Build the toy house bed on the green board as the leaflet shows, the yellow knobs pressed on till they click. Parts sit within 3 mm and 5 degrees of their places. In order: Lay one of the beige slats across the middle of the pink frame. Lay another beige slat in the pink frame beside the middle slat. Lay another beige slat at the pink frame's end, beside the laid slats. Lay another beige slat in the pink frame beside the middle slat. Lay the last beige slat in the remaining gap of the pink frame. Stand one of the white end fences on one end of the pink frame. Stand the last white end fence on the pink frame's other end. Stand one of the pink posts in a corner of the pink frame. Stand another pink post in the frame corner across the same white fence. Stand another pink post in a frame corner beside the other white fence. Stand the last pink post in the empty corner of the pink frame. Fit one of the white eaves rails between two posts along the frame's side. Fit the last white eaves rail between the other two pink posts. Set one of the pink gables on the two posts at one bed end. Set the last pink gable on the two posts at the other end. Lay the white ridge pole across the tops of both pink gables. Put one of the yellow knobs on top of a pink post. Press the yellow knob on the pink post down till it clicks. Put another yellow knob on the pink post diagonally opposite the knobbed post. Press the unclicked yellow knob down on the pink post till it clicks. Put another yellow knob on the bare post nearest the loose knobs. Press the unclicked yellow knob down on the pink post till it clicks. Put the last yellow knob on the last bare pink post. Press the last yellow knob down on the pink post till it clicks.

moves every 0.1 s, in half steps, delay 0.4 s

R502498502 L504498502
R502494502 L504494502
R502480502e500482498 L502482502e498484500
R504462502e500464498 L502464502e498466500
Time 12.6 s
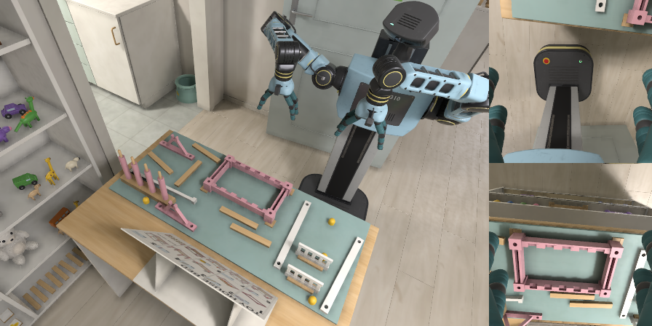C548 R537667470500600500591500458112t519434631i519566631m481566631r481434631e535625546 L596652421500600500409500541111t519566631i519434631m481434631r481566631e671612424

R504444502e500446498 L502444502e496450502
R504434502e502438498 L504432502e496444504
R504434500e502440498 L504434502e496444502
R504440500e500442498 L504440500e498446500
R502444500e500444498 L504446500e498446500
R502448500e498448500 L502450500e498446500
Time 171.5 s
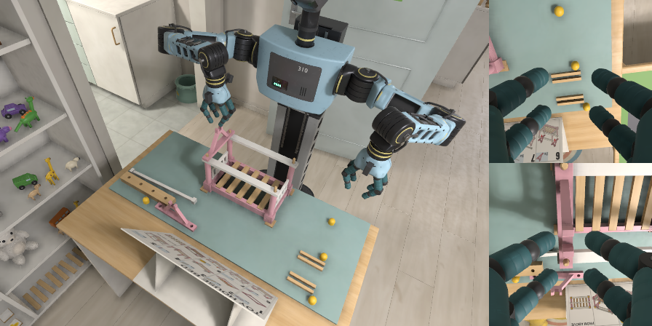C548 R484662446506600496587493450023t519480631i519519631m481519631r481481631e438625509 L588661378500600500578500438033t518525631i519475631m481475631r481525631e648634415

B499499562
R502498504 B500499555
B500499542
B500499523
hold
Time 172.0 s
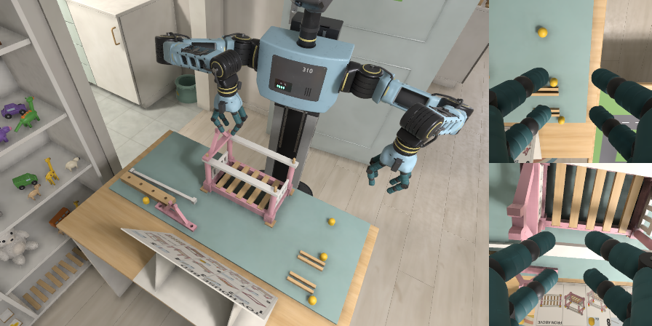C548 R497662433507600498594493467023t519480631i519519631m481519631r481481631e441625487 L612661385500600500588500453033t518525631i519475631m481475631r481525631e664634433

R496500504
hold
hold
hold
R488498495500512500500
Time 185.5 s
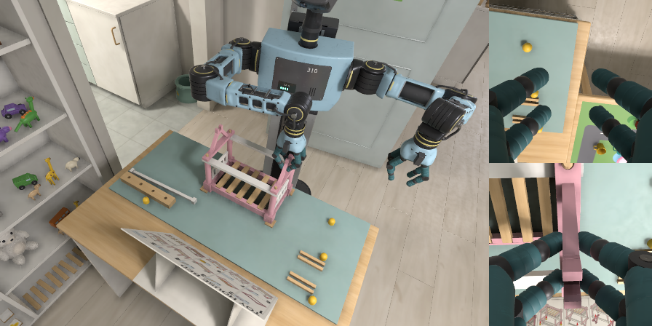C548 R542678412502600497586496449005t519490629i519510630m481511630r481490630e474629450 L621661389500600500592500460033t518525631i519475631m481475631r481525631e670634441

Rt500500499i500499500m500500501r500499500
Rt500498500i500502500m500502500r500498500
Rt500496500i500504500m500504500r500496500
Rt500490501i500511500m500511500r500489500
Rt500474501i500526500m500526500r500474500
Rt500472500i500529500m500528500r500471500
Rt500479500i500522500r500479500
Rt500491500i500511500m500511500r500489500
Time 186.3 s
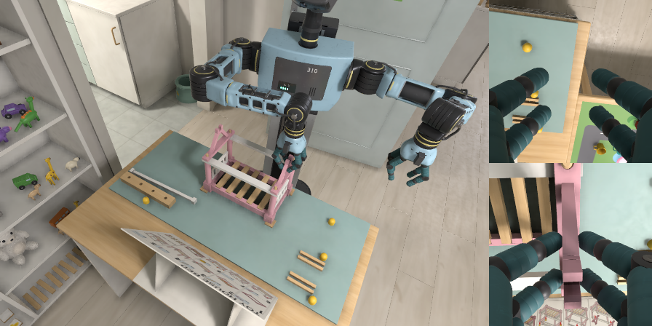C548 R542679412502600496586496449020t519482630i519518630m481518631r481482630e474629450 L621661389500600500592500460033t518525631i519475631m481475631r481525631e670634441

hold
hold
hold
R498482504e500486502
R496454504
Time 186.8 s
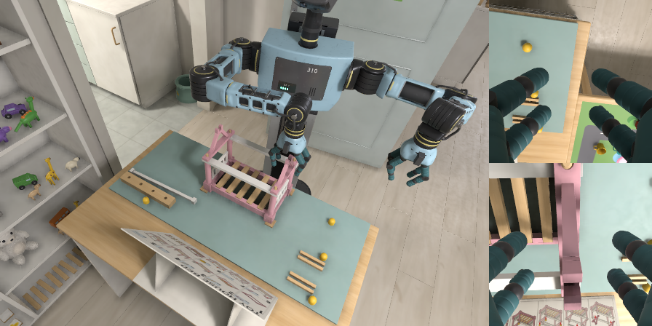C548 R542679412502600496586496449069t519457631i519542631m481543631r481458631e474629450 L621661389500600500592500460033t518525631i519475631m481475631r481525631e670634441

R486414503
R470382501
R436378499
R396404496500498502500e448464538
R362450496
R342498495
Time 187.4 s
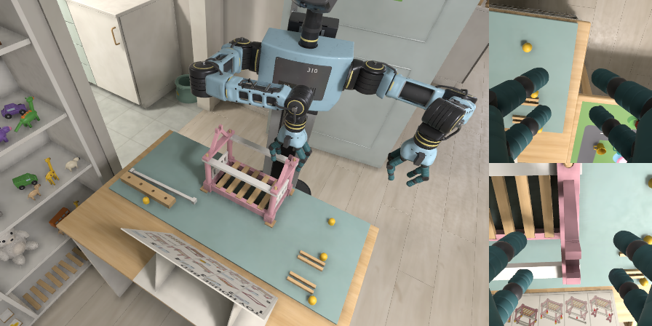C548 R541668412502600496586496449069t519457631i519543631m481543631r481457631e473624451 L621661389500600500592500460033t518525631i519475631m481475631r481525631e670634441

R336532497500498502500
R336552501500498504500
R338560507e419536575
R340562511500498504500e427534579
R343562517e433532585
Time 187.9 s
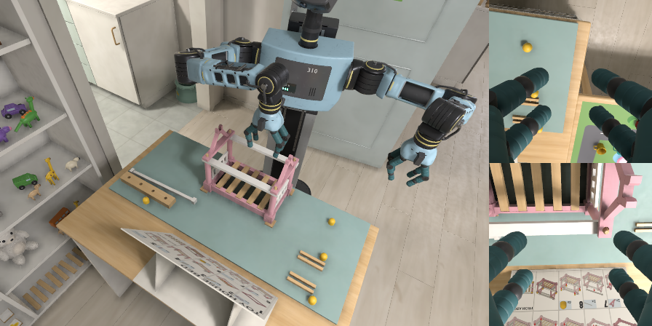C548 R515658410503600496586496450069t519457631i519543631m481543631r481457631e458623461 L621661389500600500592500460033t518525631i519475631m481475631r481525631e670634441

R343564523500498504500e442534587
R345564528e450528588
R345564534
R350562542498498504500
R352562548
